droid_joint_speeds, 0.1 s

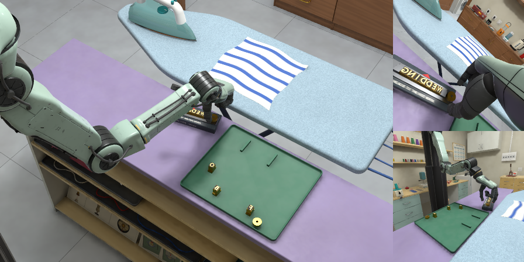R joints -8 20 80 17 -66 -28, 682 158 77, 0 0 -100, 83 56 0, 34, tips 20 20 148, 20 93 150, 7 53 89, -13 49 80. Torso joints 762. Camera 43 -875 1408, 31 57 -76, 87 -49 -1

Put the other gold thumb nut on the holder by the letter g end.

[0.06, -0.26, 0.45, -0.20, 0.07, 0.30, 0.72, -0.001, 0.020, 0.000, 0.002, -0.021, 0.000, 0.000, 0.000, 0.000, 0.000, 0.000, 0.000, 0.000]
